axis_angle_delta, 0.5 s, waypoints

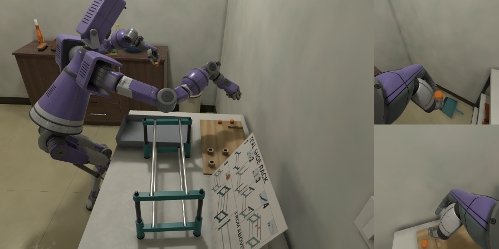R 676 -488 192, 44 5 -90, 26 -96 7, 21, tips 15 21 124, 15 72 125, 7 43 75, -10 40 66. L 516 49 249, 9 -45 -89, -98 -21 0, 9, tips 15 -30 124, 15 -63 126, 7 -45 63, -10 -42 56. Base. Camera -318 -1287 830, 53 64 -56, 78 -62 4

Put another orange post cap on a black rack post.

right position: 0.0 0.0 -10.8; rotation: 0.46 0.00 -0.89 8.9; gripper: 2.1; thumb: 0.0 -0.1 0.0; index: 0.0 0.0 0.0; middle: 0.0 0.0 0.0; ring: 0.0 -0.1 0.0
left position: -1.4 -1.1 1.4; rotation: 0.08 0.68 -0.73 0.7; gripper: 0.0; thumb: 0.0 -0.9 -0.2; index: 0.2 1.0 -0.3; middle: 0.0 0.0 0.0; ring: 0.0 -0.1 0.0
base: 0.0 0.0 0.0
